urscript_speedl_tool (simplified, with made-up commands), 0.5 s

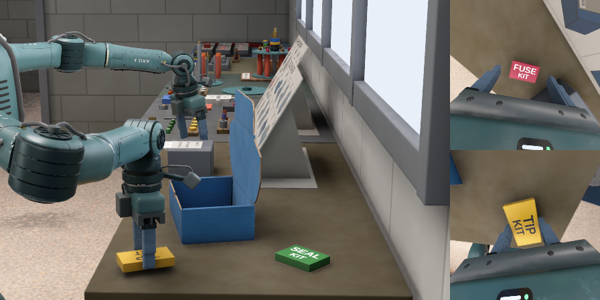R -141 479 1216, -1 100 0, 35 1 -94, 53. L -86 442 1988, 15 98 10, 56 0 -83, 95. Base. Camera 1305, 0 23 97, 100 0 0

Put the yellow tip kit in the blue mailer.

right: speedl(in_tool([0.067, -0.070, -0.146, 0.00, 0.00, 0.07]), a=5)
right: rq_move(137)
left: speedl(in_tool([0.000, 0.000, 0.000, 0.00, 0.00, 0.00]), a=5)
left: rq_move(35)
set_base([0.000, 0.000, 0.000])
